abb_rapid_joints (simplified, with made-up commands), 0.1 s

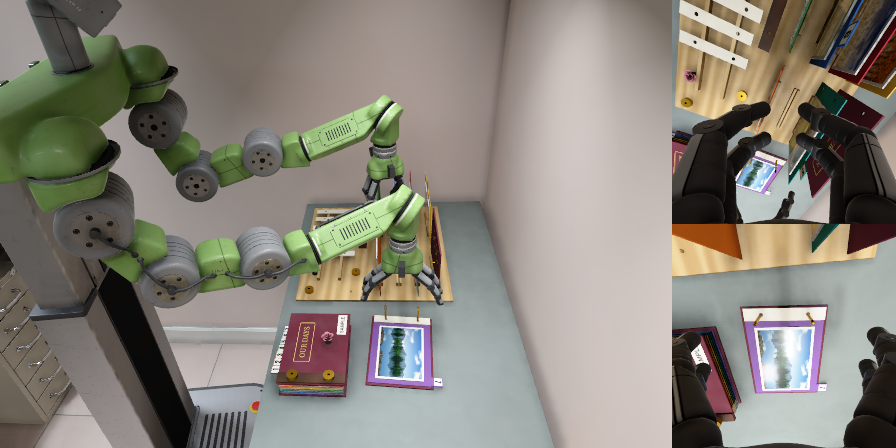R joints -18 27 42 34 45 -128 74, 607 -31 105, 0 -1 -100, 98 -19 0, 126, tips 18 -88 137, 18 88 138, -18 88 138, -18 -88 137. L joints 3 19 75 15 128 138 -41, 605 224 204, 0 -1 -100, 97 25 0, 27, tips 18 21 146, 18 -22 146, -18 -22 146, -18 22 146. Torso joints 684. Base. Camera 465 -847 904, 0 82 -57, 100 -5 -7
T_ROB_R: MoveAbsJ [-17.7,26.5,41.8,33.6,45.2,-127.7,74.1], v10, fine, tool0;
T_ROB_R: g_MoveTo 126.1;
T_ROB_R: Set_thumb [18.3,-87.8,137.4];
T_ROB_R: Set_index [18.4,88.0,137.9];
T_ROB_R: Set_middle [-18.4,88.3,138.1];
T_ROB_R: Set_ring [-18.4,-88.1,137.4];
T_ROB_L: MoveAbsJ [3.1,18.8,74.6,14.7,128.1,137.8,-41.0], v10, fine, tool0;
T_ROB_L: g_MoveTo 27.0;
T_ROB_L: Set_thumb [18.4,21.3,146.3];
T_ROB_L: Set_index [18.4,-21.7,146.4];
T_ROB_L: Set_middle [-18.4,-21.5,146.4];
T_ROB_L: Set_ring [-18.4,21.6,146.3];
Set_torso [683.9];
Set_base [0.0,0.0,0.0];

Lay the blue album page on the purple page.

T_ROB_R: MoveAbsJ [-17.7,26.2,42.3,33.8,45.4,-127.9,74.2], v20, fine, tool0;
T_ROB_R: Set_thumb [18.3,-88.6,137.8];
T_ROB_R: Set_index [18.4,88.5,137.4];
T_ROB_R: Set_middle [-18.4,88.5,137.5];
T_ROB_R: Set_ring [-18.4,-88.1,137.3];
T_ROB_L: MoveAbsJ [8.4,21.1,72.6,14.1,127.7,137.7,-57.4], v300, fine, tool0;
T_ROB_L: Set_thumb [18.4,21.3,146.2];
T_ROB_L: Set_index [18.4,-21.3,146.4];
T_ROB_L: Set_middle [-18.4,-21.8,146.4];
T_ROB_L: Set_ring [-18.4,21.8,146.7];
Set_torso [682.1];
